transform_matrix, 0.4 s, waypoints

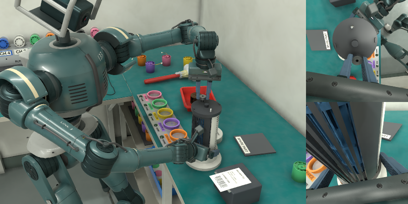R 435 241 62, 0 88 -47, 100 0 0, 107. L 407 270 265, -1 0 -100, -87 -49 1, 23. Base. Camera 867 -685 871, -50 70 -52, 82 57 -2
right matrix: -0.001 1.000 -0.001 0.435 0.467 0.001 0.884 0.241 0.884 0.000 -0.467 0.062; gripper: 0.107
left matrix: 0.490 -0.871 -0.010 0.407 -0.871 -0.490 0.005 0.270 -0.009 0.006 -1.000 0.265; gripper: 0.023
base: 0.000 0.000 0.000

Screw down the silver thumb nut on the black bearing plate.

right matrix: 0.000 1.000 0.001 0.437 0.468 -0.001 0.884 0.240 0.884 0.001 -0.468 0.062; gripper: 0.100
left matrix: -0.382 -0.924 -0.013 0.408 -0.924 0.382 0.002 0.269 0.003 0.012 -1.000 0.265; gripper: 0.021
